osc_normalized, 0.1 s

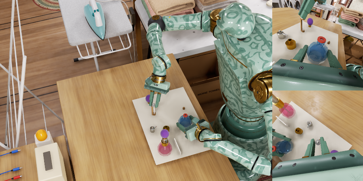R 536 -5 91, 32 38 -87, 77 -64 0, 19. L 416 104 37, 24 -90 -38, -97 -25 0, 65. Camera 847 1086 1479, -14 -65 -75, -96 28 -6

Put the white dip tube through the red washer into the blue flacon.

[0.001, 0.000, 0.037, 0.000, 0.000, 0.000, 0.70, 0.000, 0.000, 0.000, 0.000, 0.000, 0.000, 0.00]
